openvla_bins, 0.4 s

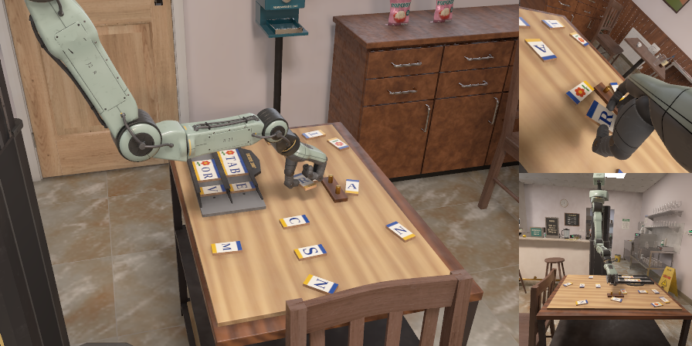R 127 32 1643, 1 85 53, 86 -28 43, 18, tips 22 30 129, 23 82 130, 8 53 77, -14 50 69. Base. Camera 944, 1 -85 -52

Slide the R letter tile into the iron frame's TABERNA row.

103 132 119 128 192 168 7 128 128 128 128 128 128 128 128 128 128 129 127 128 128 128
